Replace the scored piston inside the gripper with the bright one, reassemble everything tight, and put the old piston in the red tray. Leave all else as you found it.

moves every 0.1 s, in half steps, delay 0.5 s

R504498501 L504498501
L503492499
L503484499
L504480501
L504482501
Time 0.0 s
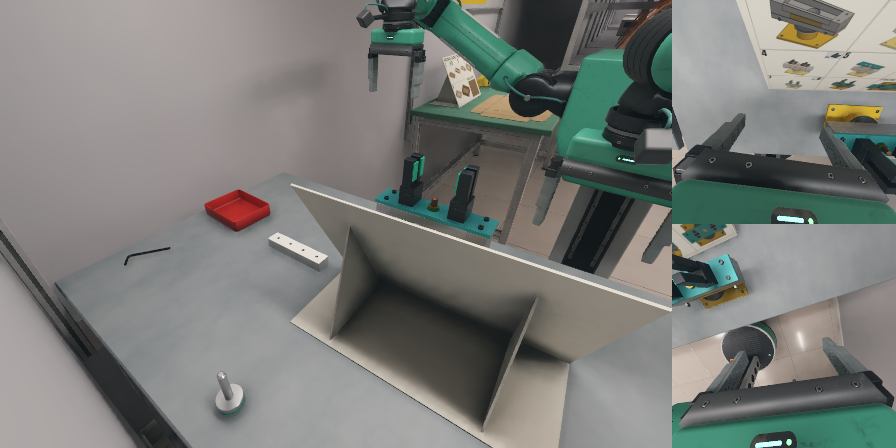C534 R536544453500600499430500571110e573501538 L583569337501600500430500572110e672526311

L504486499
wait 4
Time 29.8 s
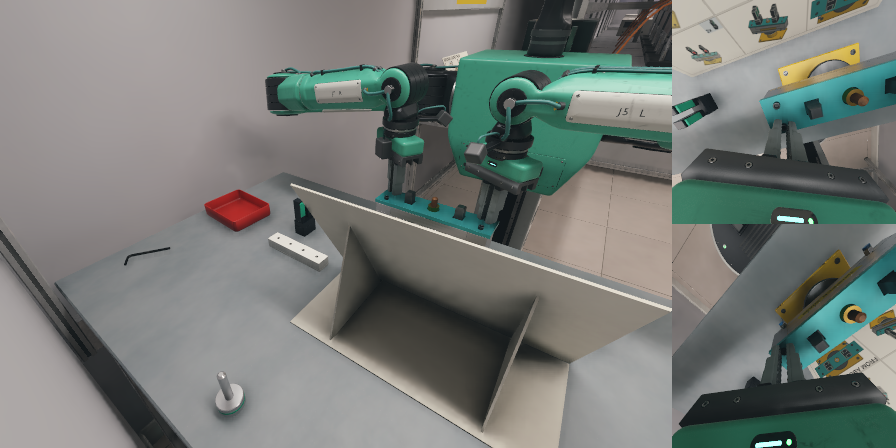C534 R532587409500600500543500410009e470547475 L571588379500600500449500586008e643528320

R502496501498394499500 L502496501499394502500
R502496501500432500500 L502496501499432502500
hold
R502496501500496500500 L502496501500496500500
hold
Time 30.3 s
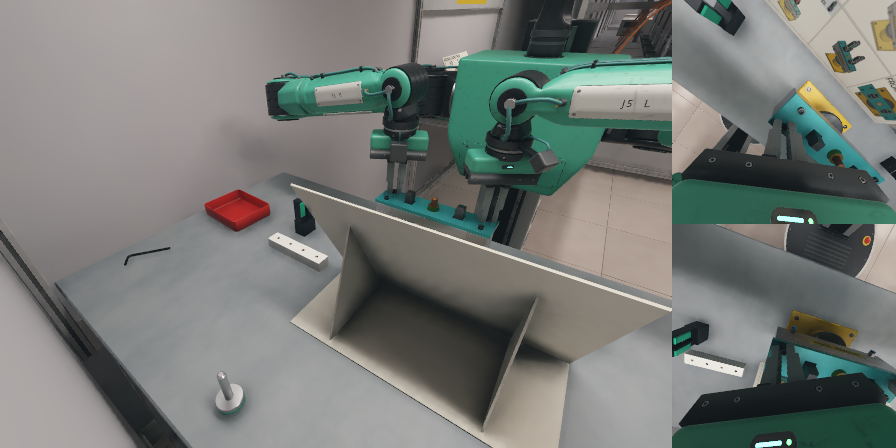C534 R532587409500600500600500492009e470550474 L572588379501600501400501499008e644522322

hold
R502496501500500500510 L502496501500500500510
hold
hold
hold
R503498500500508500500 L502498501500508500500
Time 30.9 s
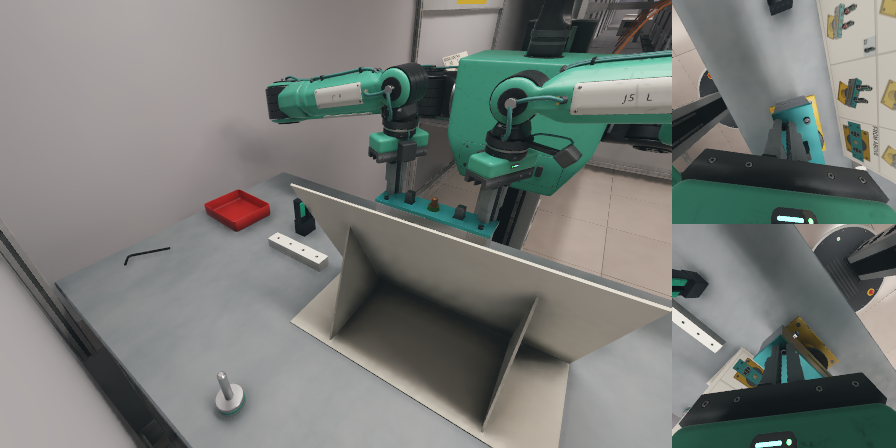C534 R532587409500600500595500532008e470552474 L572588379500600500409500459008e644518323

R503498500500546500500 L502498501500546500500
R503498502500588500500e500488503 L503498500500588500500e499524492
R503500502499610502500 L503500500500610500500
R502498501499614502500 L503500502499614502500
R502498501500616500500 L503500502500616500500e496528492
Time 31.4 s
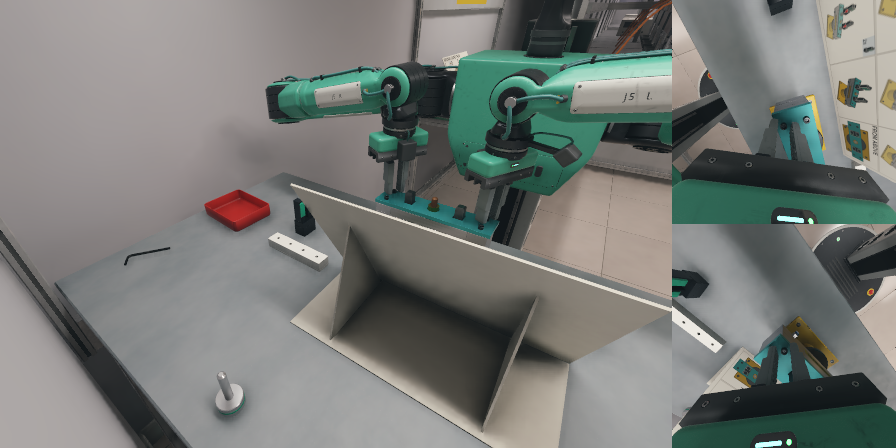C534 R532586409500600500595500532018e470552474 L571588379500600500409500460018e644518323

R502498501500616500500 L503498500500616500500
R502498501502616501500e501486498 L502498501500616500500
R503498500502614501500 L502500501500614500500
R503498500500614500500e499486504 L502498501500614500500
R502500501500616500500 L502500501499616502500e497520498
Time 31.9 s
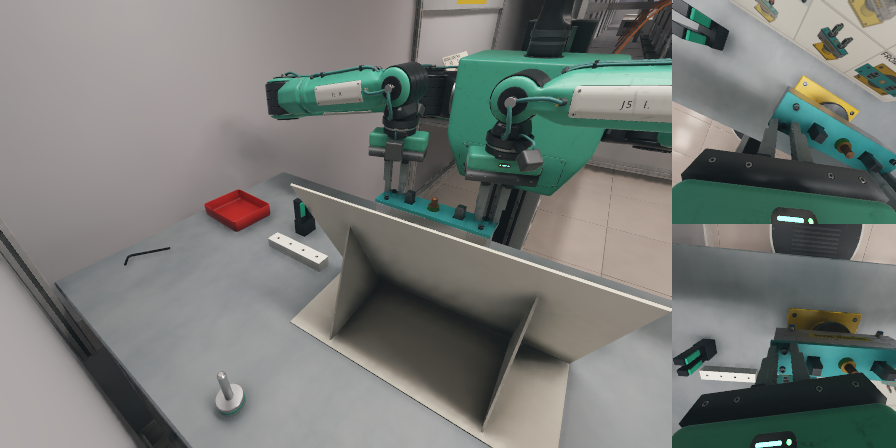C534 R532586409500600499587500451018e470550475 L572588380500600500409500541018e644523321

R502498501500616500500 L502498501499616502500
R503498502500614500500 L503498502498614499500
R503498502499614502500e503486500 L503498500498614499500
R502498501502614501500 L502500501500614500500
R503498500502616501500 L502500501500616500500
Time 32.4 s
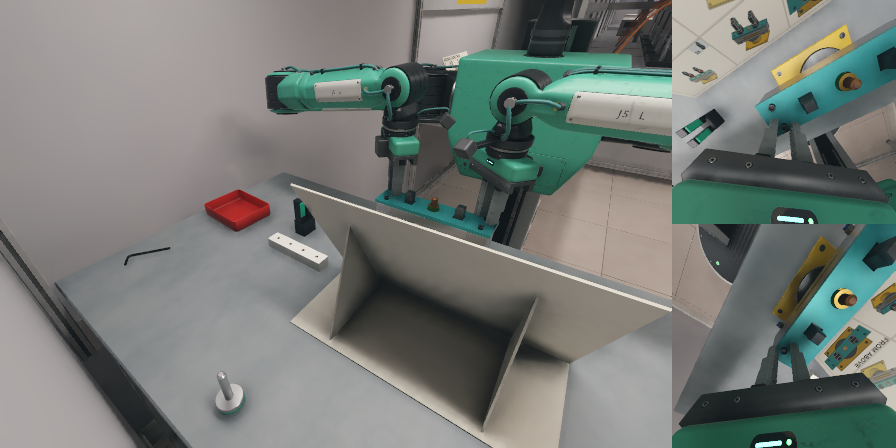C534 R532586409500600500501500400018e470547475 L571588379500600501490499600018e643530320

R503498500500616500500e502484501 L502500501499616502500e498516499
R502498501499614502500 L503498500499614502500
R503498502500614500500 L504496501500614500500
R503498502500614500500 L503498502500614500500
R502498501500614500500e500484503 L502500501500614500500e497520500
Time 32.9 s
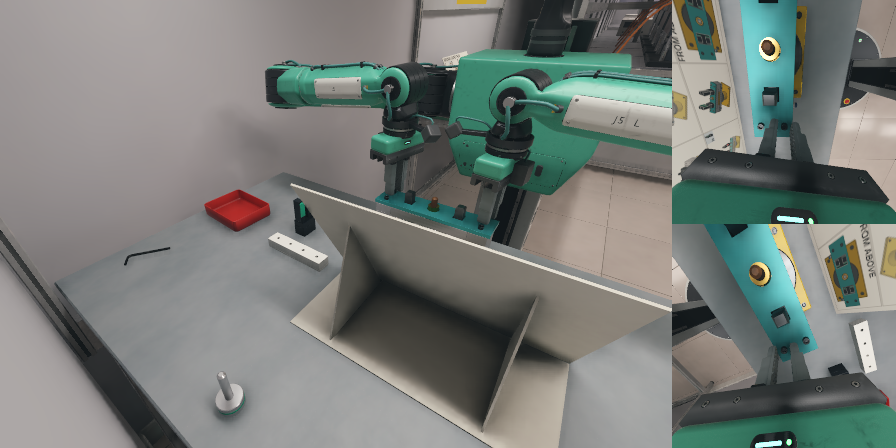C534 R532586409500600500414500449018e470543476 L571588379500600501581499558018e642536319

R502498501500616500500 L502500501499616502500
R502498501500616500500 L502498501499616502500
R502498501499616502500 L502498501500616500500e498514499
R503498500499614502500e504484498 L503498500500614500500
R503498500500614500500 L502500501500614500500
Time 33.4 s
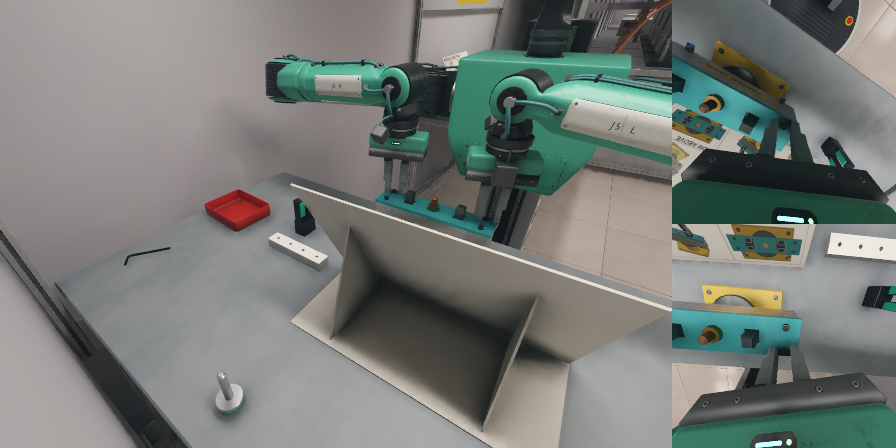C534 R532586409500600500413500549018e470540477 L571587379500600501591500459018e641541318

R503498500500608500500 L503500502500608500500
R502498501500570500500 L502500501500570500500
L503498500499526502500
R503498502500504500500
R502498501500500500482 L502498501500500500482
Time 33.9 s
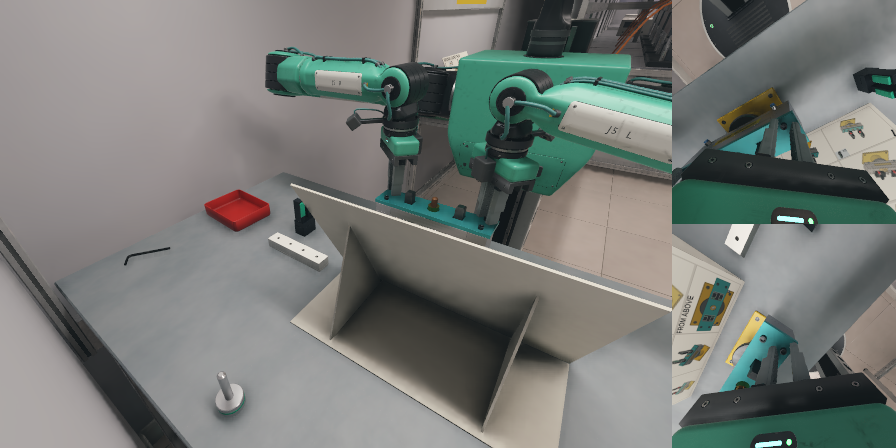C534 R532586409500600500499500600018e471535478 L571587379500600501510501401018e641544318

L502498501
hold
hold
hold
hold
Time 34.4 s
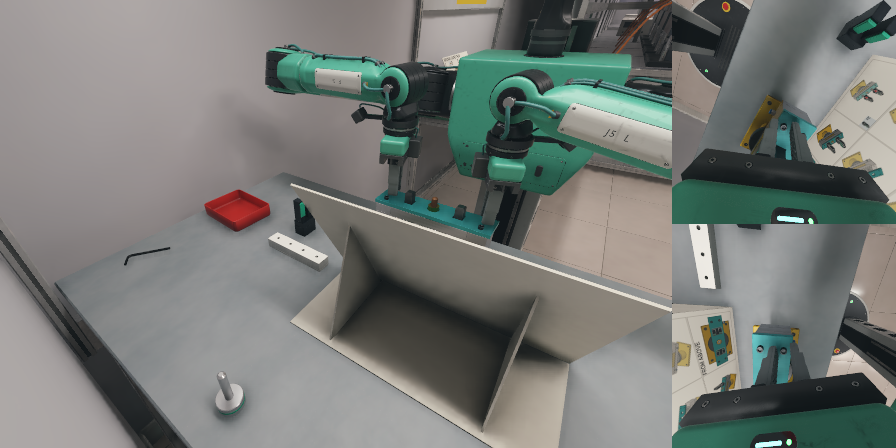C534 R532586409500600500540500592018e471534478 L572588379500600500469500405017e640547318

R503498502500454500500e501498498 L502498501500454500500
R503498502500408500500 L502498501500406500500
R503498502500386500500 L502498501500386500500
R503498502500384500500 L502498501499386502500e506482499
R503498502500384500500 L502498501499384502500
R503498502500384500500 L502498501500384500500
R503498502500384500500e498514496 L502498501500386500500e504482501
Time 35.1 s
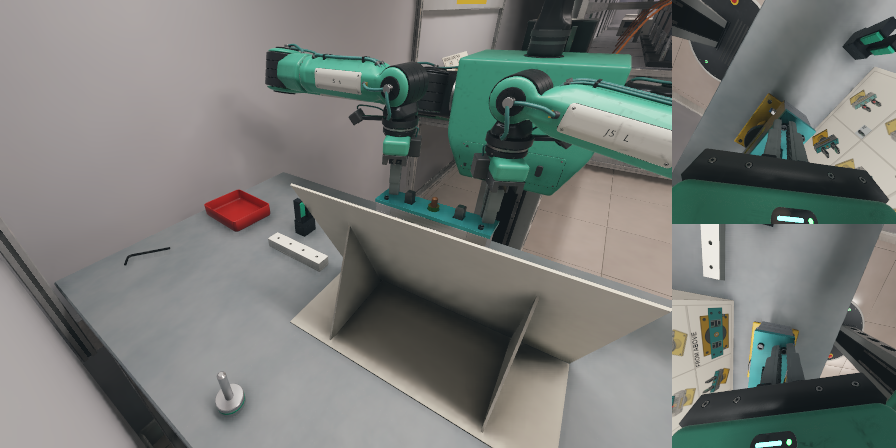C534 R532586409500600500518500598009e471534478 L571588379500600501491501400009e640547318

R503498502500386500500 L502498501500386500500
R503498502501386498500 L502498501500386500500
R503498502501384498500 L503498500500386500500e503482502
R502498504500384500500 L503498500500386500500
R502498504500386500500e500510497 L503498500500384500500
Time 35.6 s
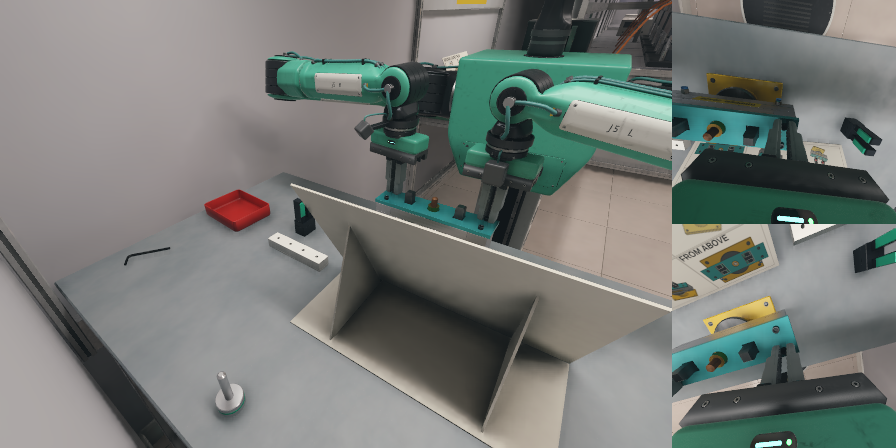C534 R532586409500600499424500565009e470538477 L571587380500600501582500442009e641543318

R502498504502386501500 L503498500500384500500
R500498503502386501500 L503498500500386500500e506478502
R500498503500384500500 L503498500500384500500
R500498503500384500500 L502498501500384500500
R502498501500384500500e501510496 L502498501501384498500e501476506
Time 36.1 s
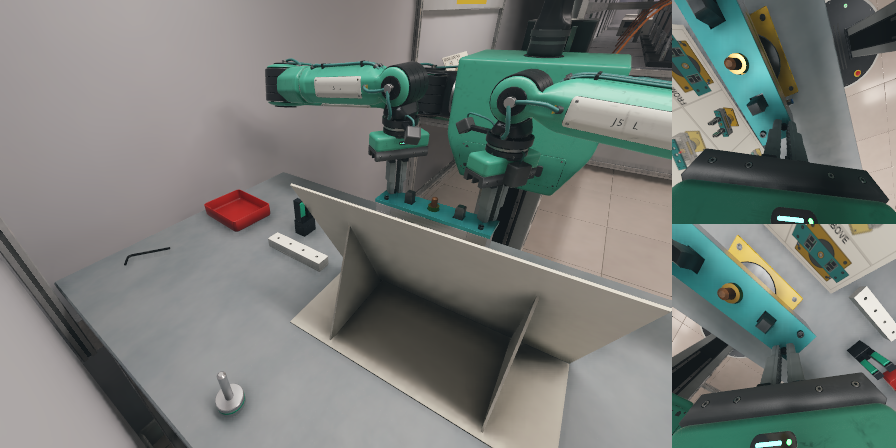C534 R532586409500600499406500467009e470542476 L571587380500600501591500541009e642538319

R502498501500386500500 L502498501501386498500
R502498501500384500500 L502498501500384500500
R502498501500384500500 L502496501500384500500
R502498501500384500500e500510497 L502496501500386500500e504474505
R502498501500384500500 L502496501500386500500
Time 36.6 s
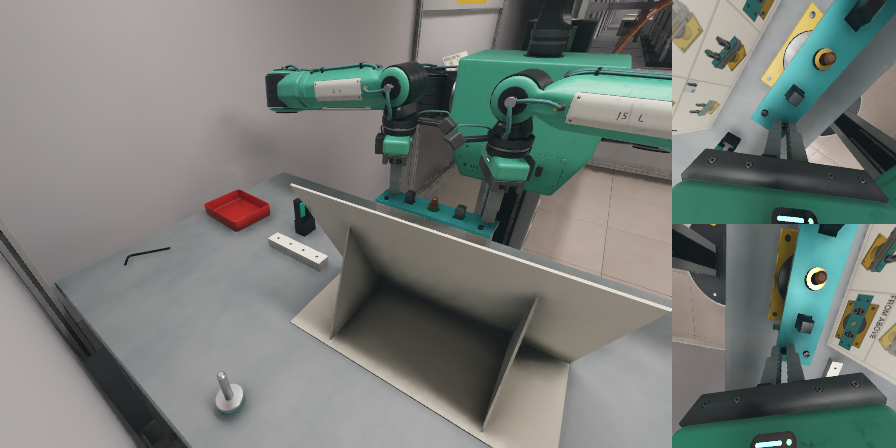C534 R532586409500600500481500402009e470546476 L571587379499600500510500600009e643532319

R502498501500386500500 L502496501500384500500
R502498501498386499500 L502496501500384500500e504472508
R502498501498384499500 L502496501500384500500
R502498501500392500500e498508499 L502496501499392502500
R502498501500430500500 L502496501499432502500
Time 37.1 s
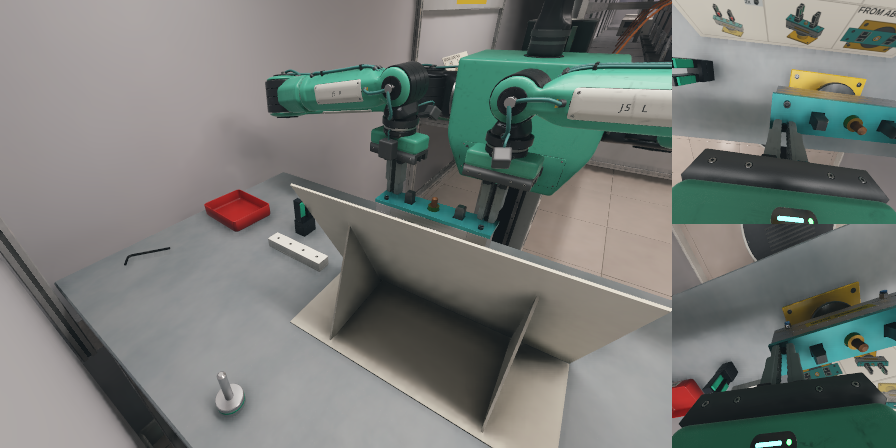C534 R532586409500600500576500435009e470549475 L571587379500600500419500558009e643526321

L502496501500474500500
R502498501500496500500
hold
R502498501500500500510 L502496501499502502510
hold
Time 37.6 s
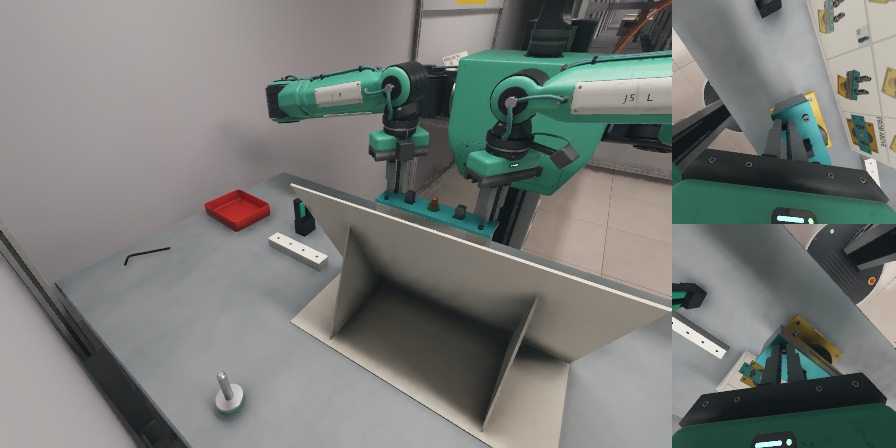C534 R532586409500600500596500528009e470552474 L572587379500600500407500463009e644518323

L502498501500500500500
hold
R503498502500508500500 L502500501500508500500
R503498502500546500500 L502500501500546500500
R502498501500588500500 L503498502500588500500e499524492
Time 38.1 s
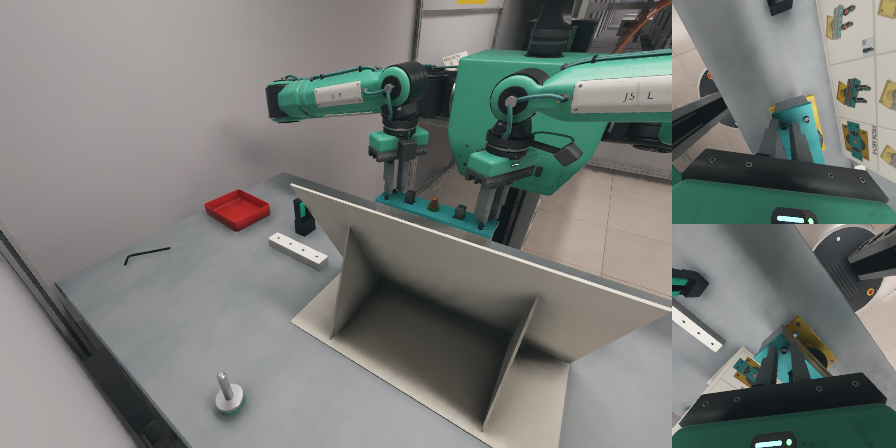C534 R532586409500600500595500533019e470552474 L571587379500600500409500459019e644518323

R503498500500612500500 L503498500500610500500
R503498500500616503500 L503500500500616500500
R502498501502616501500e500486500 L502500501500616500500e496528492
R502500501500614500500 L502500501500616500500
R502498501499614502500 L503498502500616500500
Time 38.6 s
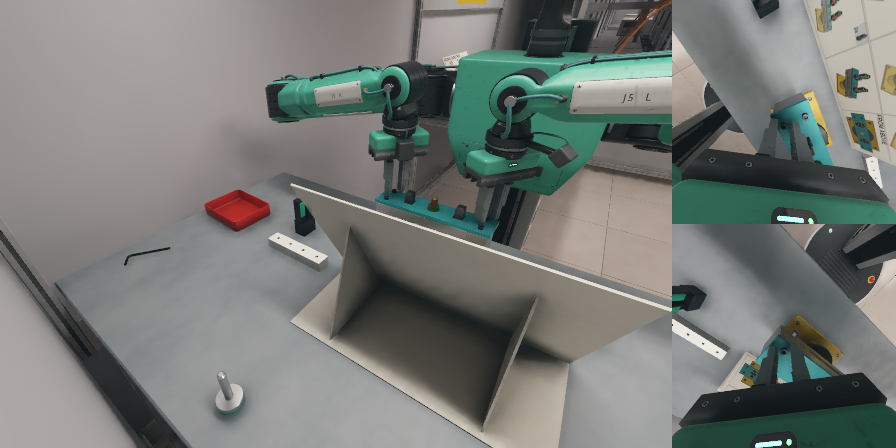C534 R532586409501600500599500511019e470552474 L571587380500600500402500480019e644519323

R503498502499616502500e502486501 L503500502500614500500e496526495
R503498500500616500500 L503498500499614502500
R502498501500614500500 L503498500499614502500
R502498501500614500500e502486501 L502500501498614499500e494524495
R503500502500614500500 L502500501498614499500
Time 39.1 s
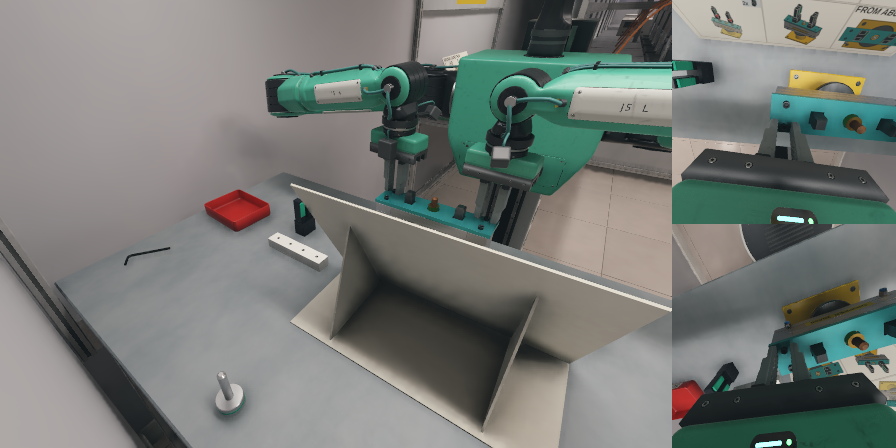C534 R532586409500600500560500420019e470549475 L571587379500600501434500575019e643526321

R503498502500616500500 L502498501500616500500
R502498501500616500500 L503500502500616500500e498522496
R503498500500616500500 L502500501499616502500
R503500500500616500500e503484500 L502498501499616502500
R502498501500614500500 L503498500500614500500
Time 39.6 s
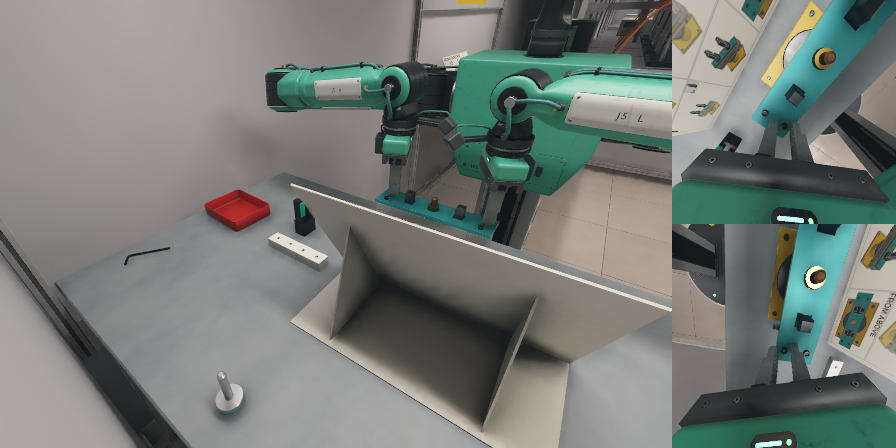C534 R532586409500600500460500408019e470545476 L571587379500600500531500595019e643532319

R502498501500614500500 L503498500500614500500e500518497
R502498501500614500500 L502500501500614500500
R502500501502614501500e503482500 L503500502499616502500
R502498501500616500500 L503500502499616502500
R504498501500616500500 L502498501499616502500e498514499
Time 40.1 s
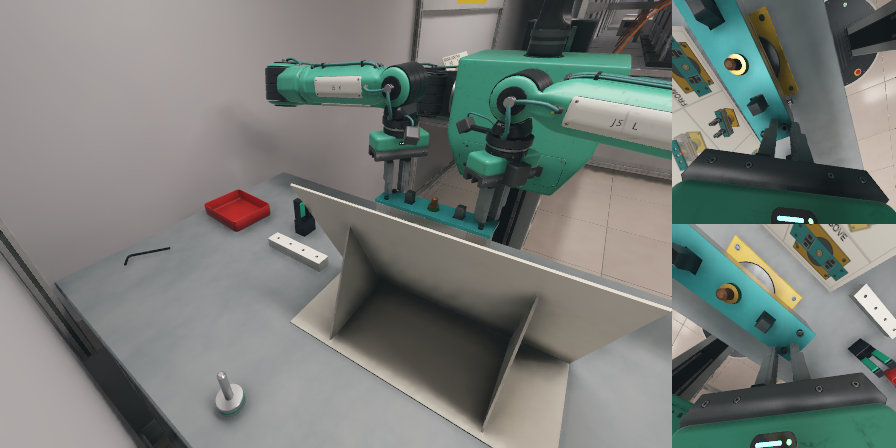C534 R532586409500600500401500489019e470542476 L571587379500600500598500520019e642538319

R503498502500616500500 L502498501500616500500
R502498501499614502500 L502498501500614500500
R502498501499614502500 L503500500500614500500
R503498500500608500500e503484500 L503500500499608502500e498512503
R503498500500570500500 L502500501499568502500
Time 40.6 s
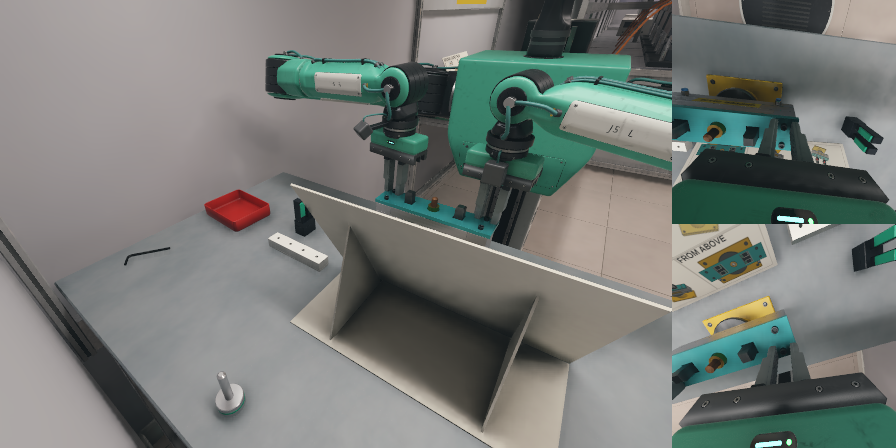C534 R532586409500600500441500581019e470537477 L571587379500600501566501425019e641543318

L502498501500526500500
hold
R502498501500500500481 L502498501500500500481
hold
hold
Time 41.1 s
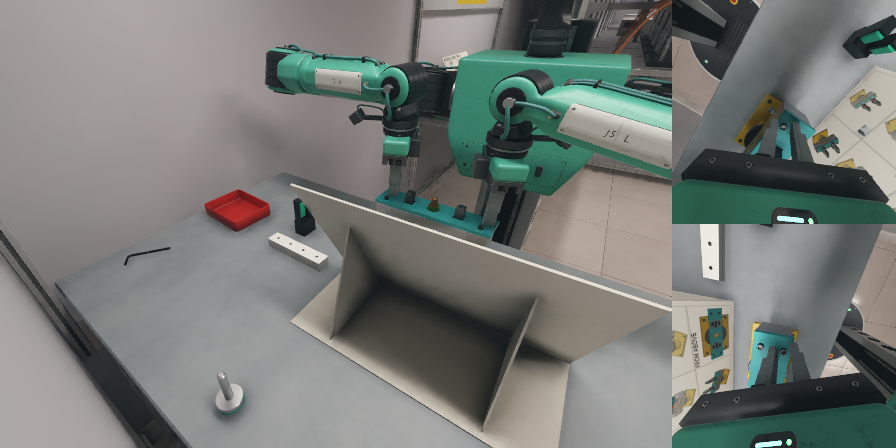C534 R532586409500600500535500594019e471534478 L571588379500600500474500404019e640547318

hold
hold
hold
R503498502500452500500 L503498500500454500500
R503498502500406500500 L503498500500406500500
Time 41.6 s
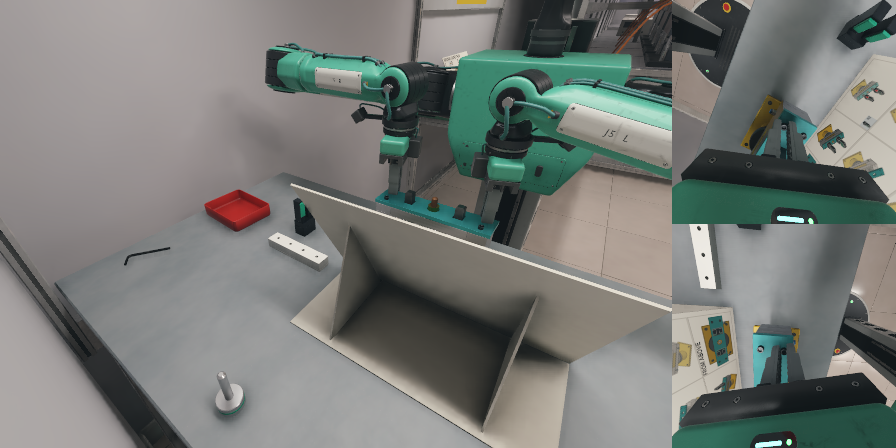C534 R532586409500600500540500592009e471533478 L571588380500600500469501405009e640547318

R503498502500386500500 L503498500500386500500
R503498502500384500500e498514496 L503498500500384500500e507482500
R503498502500384500500 L503498500500384500500
R503498502501384498500 L503498500500384500500
R503500502501384498500e499516494 L502498501500384500500
R503500502500384500500 L502498501498386499500
R502500504500382500500 L502498501500386500500e504480501
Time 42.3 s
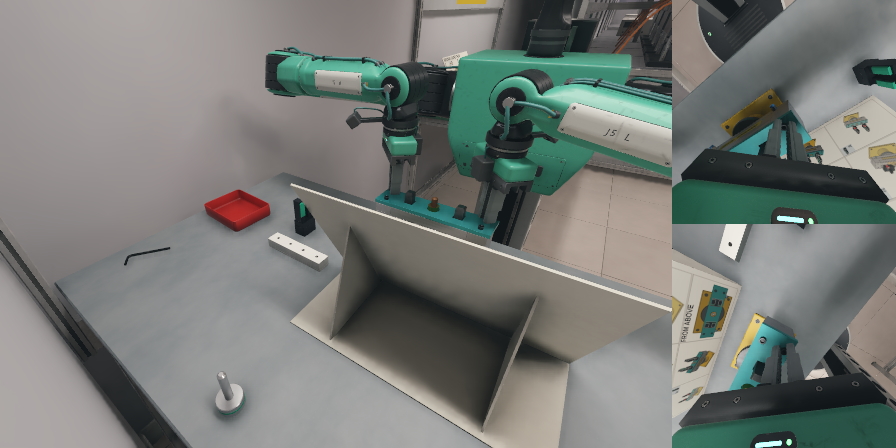C534 R532586409500600500488500599009e471536478 L571587379500600501522501402009e640546318

R502500504500384500500 L502498501500386500500
R502500504502384501500e499514494 L502498501500384500500
R502500504502384501500 L502498501500384500500
R502500504502384501500 L502498501500384500500e503480502
R502500504501382498500 L502498501500384500500
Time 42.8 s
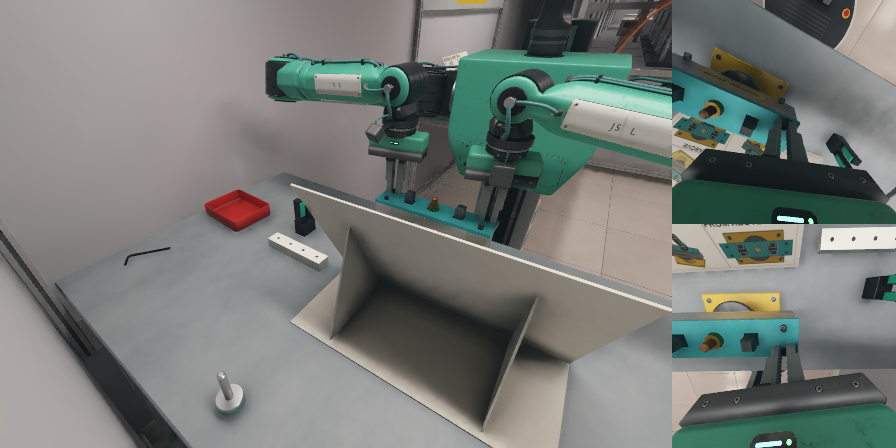C534 R532586409500600499408500539009e470539477 L571587379500600500595500470009e641541318

R500500503501384498500 L502498501500386500500
R500500503500384500500e501512496 L502498501500386500500e502480504
R500500503500384500500 L502498501500386500500
R500500503500382500500 L502498501500384500500e505476504
R500500503500382500500 L500498500502384501500
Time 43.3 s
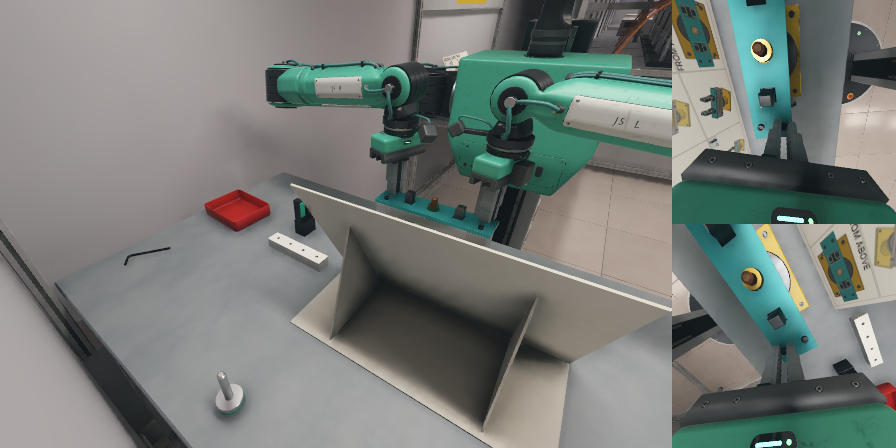C534 R532586409500600499420500440009e470543476 L572587379500600500573500568009e642536319

R500500503500384500500e501512496 L500498500502386501500e504478505
R502500501500384500500 L500498500500384500500
R502500501500386500500 L500498500500384500500e502474507
R502500501500384500500 L500498500500384500500
R502500501500384500500e501510496 L500498500500384500500
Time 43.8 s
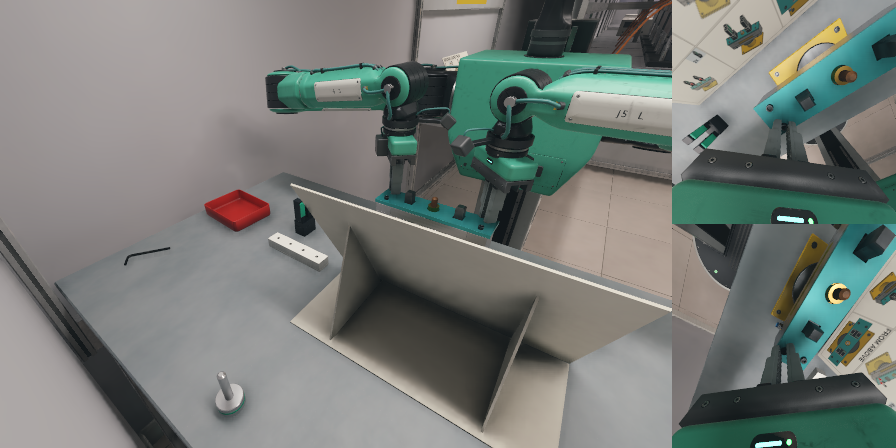C534 R532586409501600500513500401009e470547475 L572587379500600500478500598009e643530320

R502500501500384500500 L500498500499384502500
R502500501498394499500 L500500500499394502500e504472508
R502500501500432500500 L502500501499432502500
R502500501500472500500
L502500501502496501500
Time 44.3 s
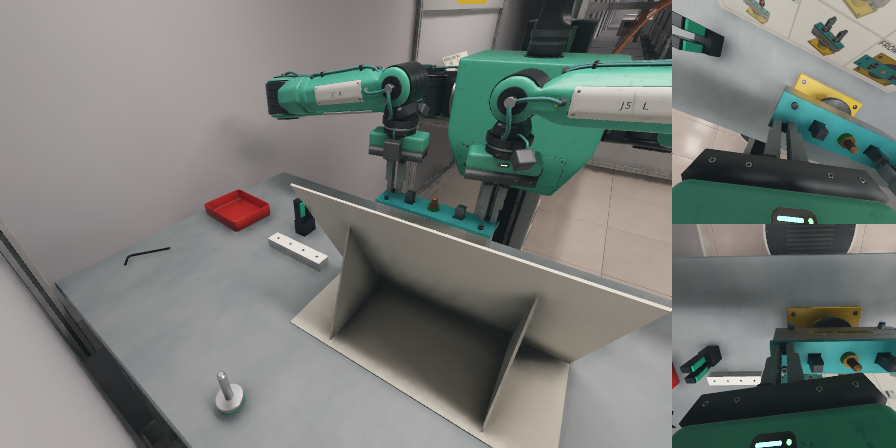C534 R532586409500600500592500461009e470550474 L572587380501600500405500530009e644524322

hold
R502500501500502500510 L502500501500500500510
R502500501500502500509 L502500501500500500509
hold
L503498500
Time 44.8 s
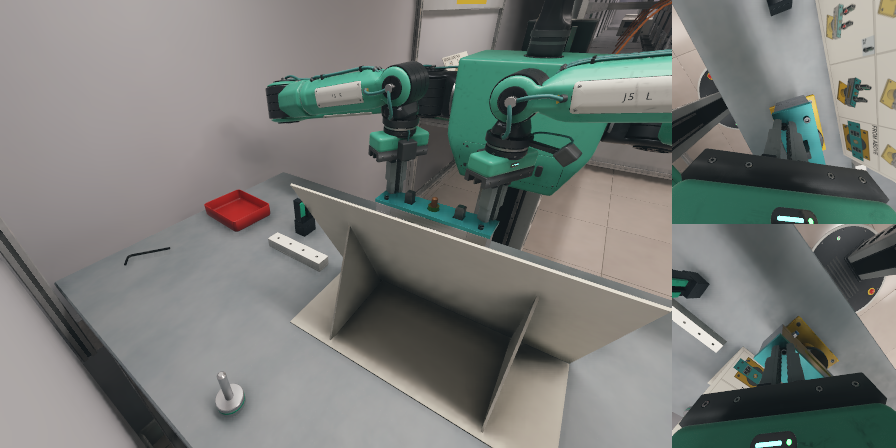C534 R532586409500600500594500533009e470552474 L571587380500600500409500459009e644518323

R504498501500508500500 L503498500499508502500
R504498501500548500500 L502498501499546502500
R502498501500590500500 L502498501500588500500
R502498501500610500500e499486504 L502498501498612499500e494528491
R502498501500614500500 L503500500498616499500
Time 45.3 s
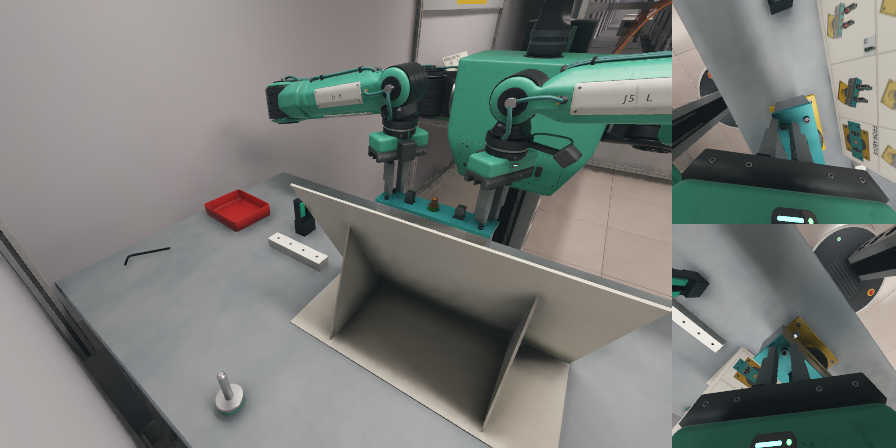C534 R532586409500600500594500533018e470552474 L571588380500600501409500459018e644518323

R502498501499616502500 L503500502500616500500
R502500501500616503500 L503500502500614500500e498526493
R503498500502616501500 L503498500500614500500
R503498500500614500500e500482503 L502498501500616500500
R502498501500614500500 L502498501500616500500
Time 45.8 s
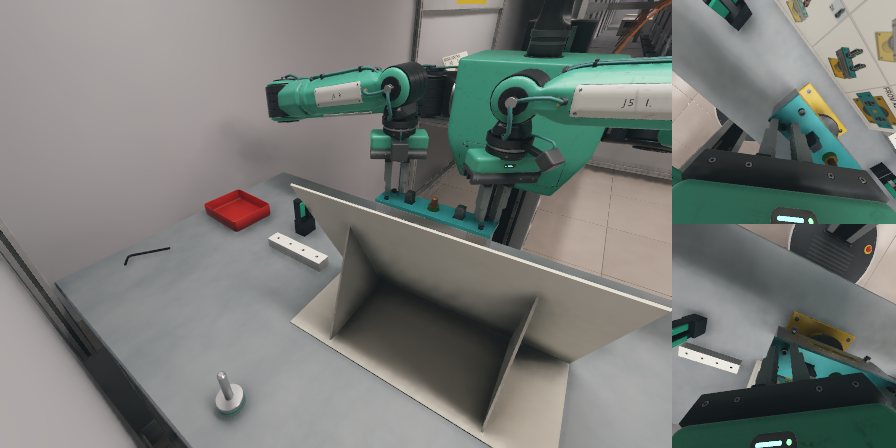C534 R532586409501600500598499480018e470551474 L571587379500600500401500511018e644522322

R502498501500616500500 L502498501499614502500
R503498502500616500500 L502500501499614502500e497520498
R503498502500614500500 L503500500498616499500
R502498501502614501500e500482503 L502498501498616499500
R502498501502616501500 L502498501500616500500
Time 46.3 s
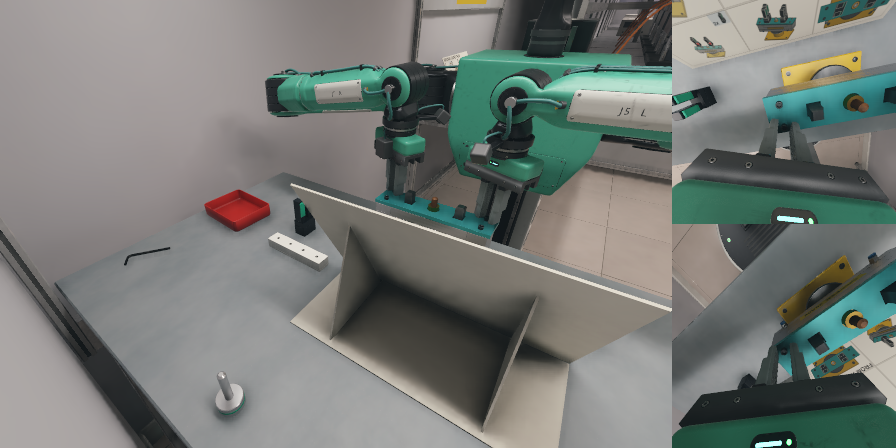C534 R532586409500600500532500405018e470547475 L571587379500600501460499592018e643529320

R503498500499616502500 L503500502499614502500e497520498
R503498500499616502500 L504500501499614502500
R502498501500614500500 L503498502500616500500
R502498501500614500500 L502498501500614500500e496520499
R502498501500616500500 L500500500500614500500
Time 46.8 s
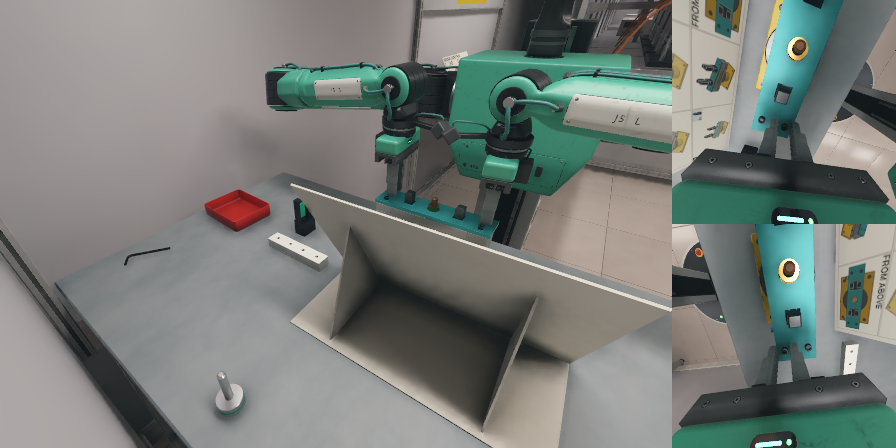C534 R532586409500600500434500425018e470544476 L571587379501600500559499580018e642535319

R503498502500614500500e503482502 L503500500499614502500
R503498502500614500500 L503500500499616502500
R503498500500616500500 L504498501500616500500e497512500
R503498500500616500500 L502498501500616500500
R502498501499614502500 L502498501500614500500
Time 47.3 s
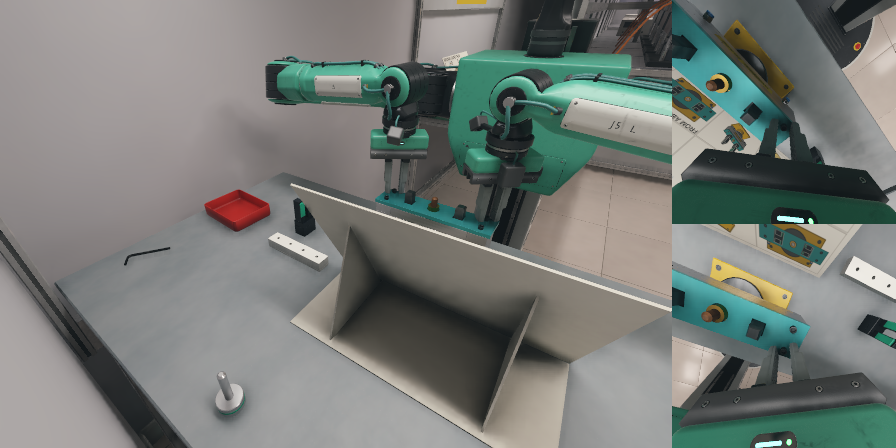C534 R532586409500600500402500520018e470540477 L571587380500600501599500489018e641540319

R502500501499614502500 L502500501500614500500
R502498501500608500500e503484502 L502498501499608502500
R502498501500570500500 L502498501499570502500
hold
R504498501500504500500 L504500501500504500500
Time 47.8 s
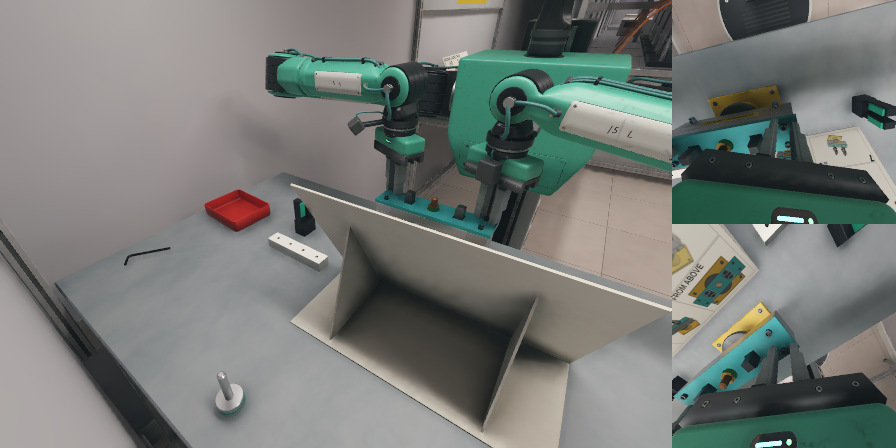C534 R532586409500600500469500595018e471536478 L571587379500600501540500408018e641544318

R503498500500500500482 L503500500500500500482
hold
L502498501
hold
hold
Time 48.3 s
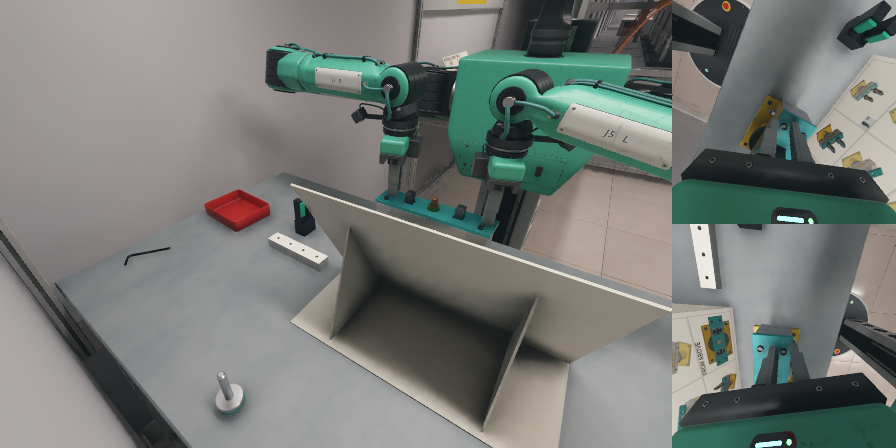C534 R532586409500600500539500592018e471533478 L571587379500600500469500405018e640548318

hold
R503500502500454500500 L502498501500454500500e503488500
R503500502500408500500 L502498501500408500500
R503500502500386500500 L502498501500386500500
R503500502500384500500 L502498501500386500500
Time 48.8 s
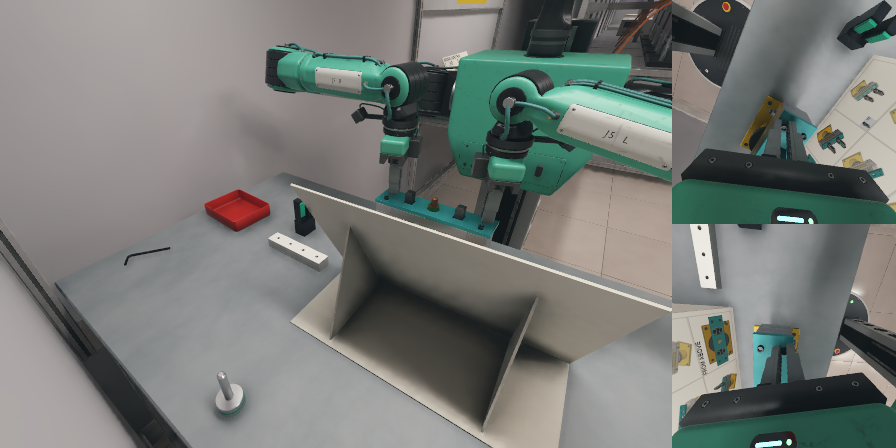C534 R532586409500600500539500592009e471533478 L572588379500600500469500405009e640548318

R503500502501384498500e498514496 L502498501500384500500e504484501
R503500502501384498500 L502498501500384500500
R503500502500384500500 L502498501500384500500
R503500502500384500500 L502498501500386500500e504480501
R503500502500384500500 L503498500500386500500
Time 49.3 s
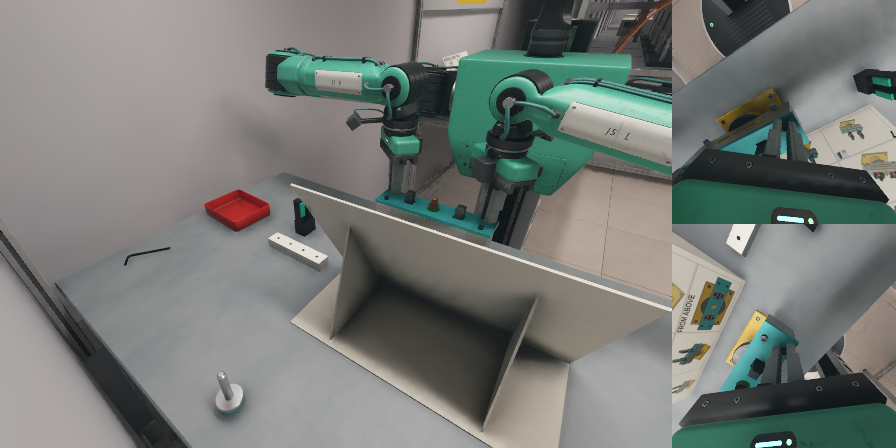C534 R532586409500600499477501597009e471536478 L572588380500600500532500405009e640546318

R503500502500384500500e501510496 L503498500500384500500
R502500504502384501500 L503498500500384500500
R502500504502386501500 L503498500500386500500
R502500504502386501500 L503498500500386500500e503478502
R502500504502384501500 L503498500500384500500
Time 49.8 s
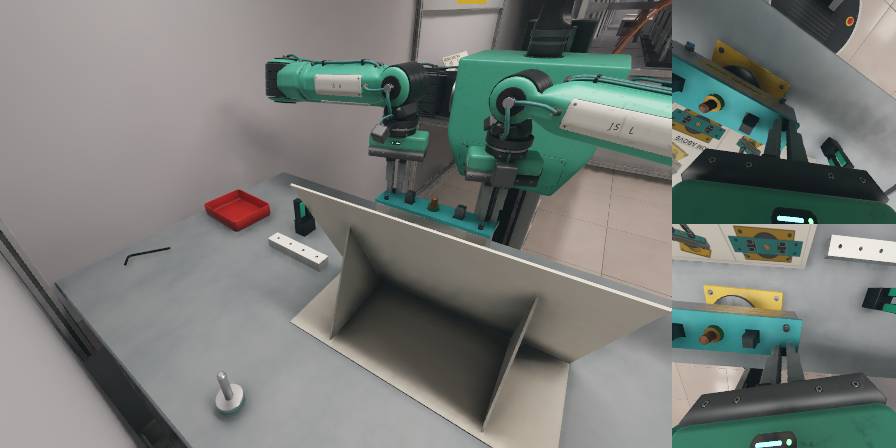C534 R532586409500600499404500529009e470540477 L571588380500600500598500480009e641541318

R500500503502384501500 L503498500500384500500
R500500503501384498500 L503498500500386500500e501478506
R502500501501386498500 L503498500501386498500
R502500501500386500500e500510497 L502498501501384498500
R502500501500384500500 L502498501500386500500
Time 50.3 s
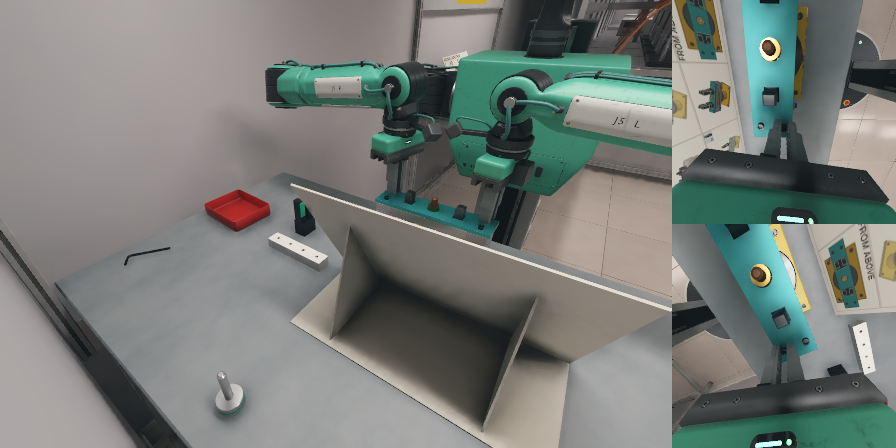C534 R532586409500600499427500432009e470543476 L571588380500600501566500575009e642536319

R502500501500384500500 L502498501500386500500e505476504
R502500501500386500500 L502498501500386500500
R502500501500386500500 L502498501500384500500
R502500501500386500500 L502498501500384500500e502474507
R502500501498386499500 L502498501500386500500
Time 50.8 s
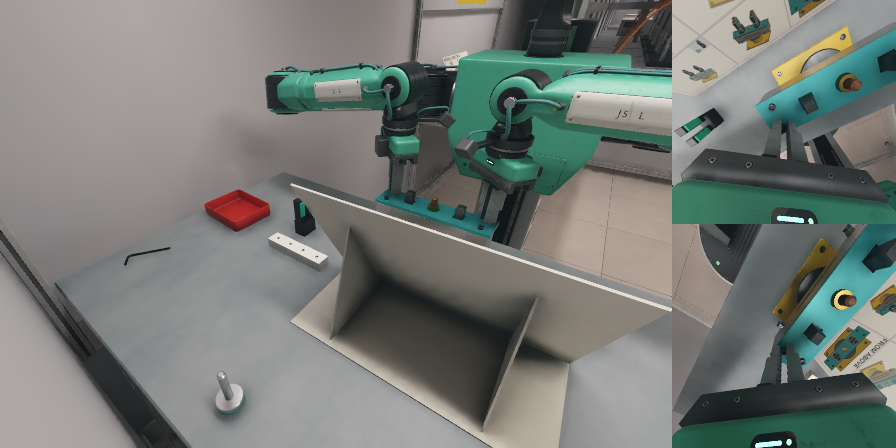C534 R532586409501600500523500403009e470547475 L571588379500600500468500595009e643530320

R502500501498384499500e500510500 L502498501500386500500
R502500501500392500500 L502498501502392501500
R502500501500432500500 L502498501502432501500
R502500501500472500500 L502498501500474500500
hold
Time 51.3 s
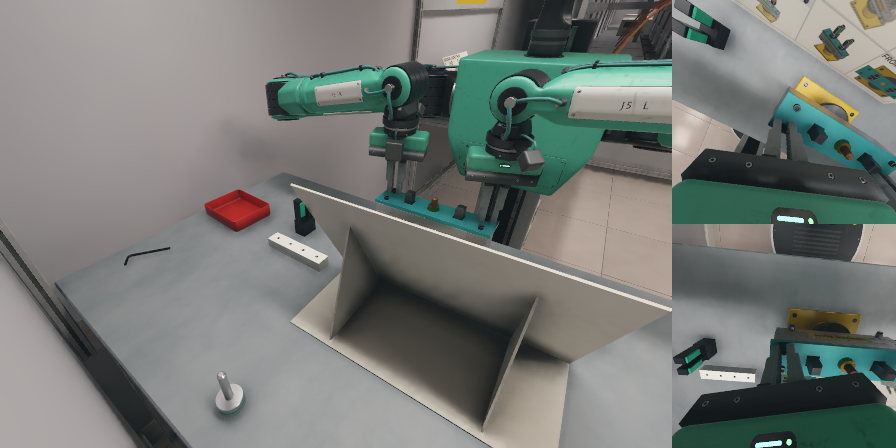C534 R532586409500600500596500471009e470550474 L571588379500600500402500520009e644524321

hold
hold
hold
L500498503
hold
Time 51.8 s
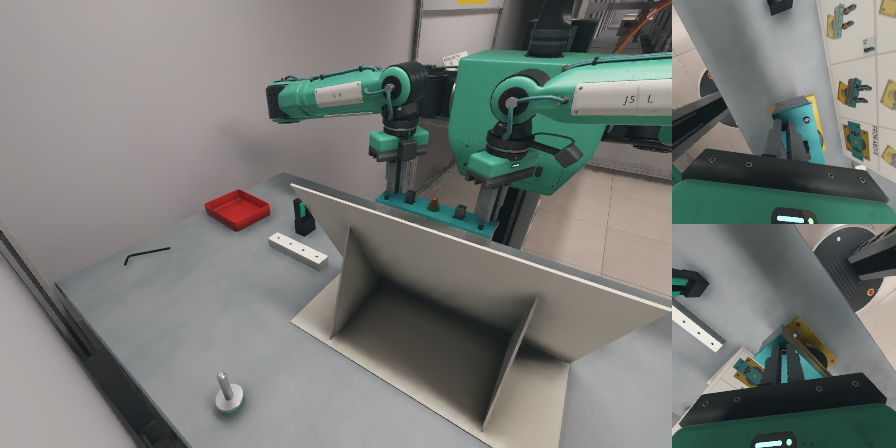C534 R532586409500600500594500533009e470552474 L572588379500600500409500459009e644519323

hold
R502500501500502500510 L500498503500500500510
hold
hold
hold
R504498501500526500500 L502498501499524502500
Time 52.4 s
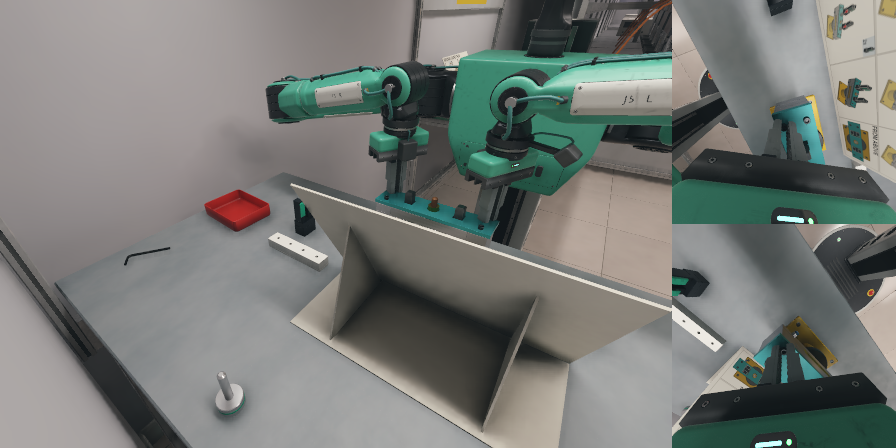C534 R532586409500600500594500533009e470552474 L572588379500600500409500459009e644519323

R504498501500570500500 L502500501499568502500e499514494
R502498501500602500500 L503500500500602500500
R502498501499614502500 L504500501500614500500
R502498501499616502500e499484504 L502498501500616500500e502524491
R502498501500614500500 L502498501500616500500
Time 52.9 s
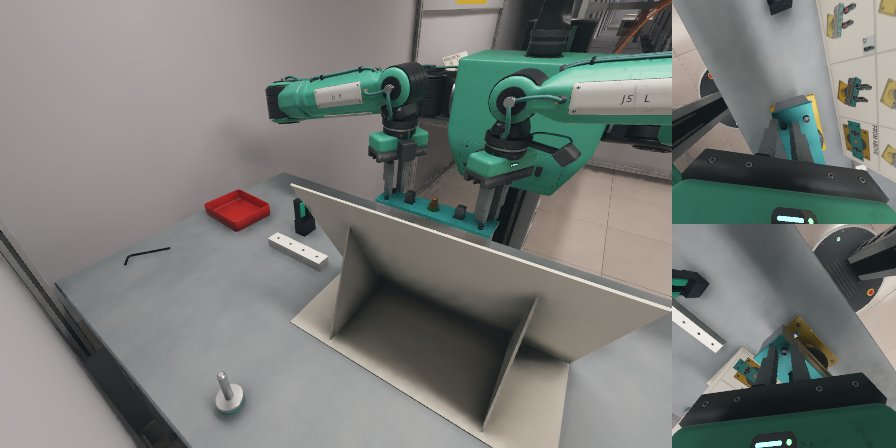C534 R532586409500600500595500531019e470552474 L571587380500600500408500461019e644519323

R502498501500614500500 L502498501498614499500
R502498501502616501500 L503500502498616499500
R503498500502616501500e501482498 L502500501500616500500
R503500500500616500500 L502500501500616500500
R502498501499616502500 L503498500500614500500e498520496
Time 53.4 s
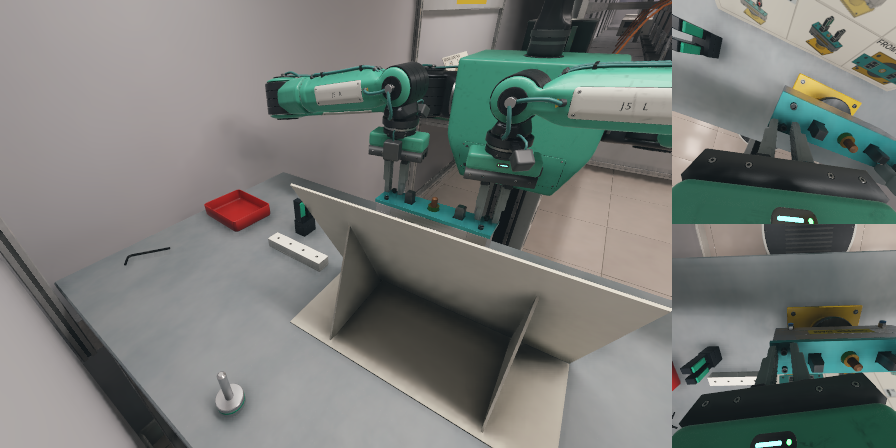C534 R532586409500600499581500442019e470550475 L571587379500600500414500550019e644524321

R502498504500614500500 L503498502500614500500
R503498502500614500500 L502498501499614502500
R503498500500616500500e502484501 L502500501499616502500
R503498500500614500500 L503500500500616500500
R502498501500614500500 L503500502500616500500e496516499
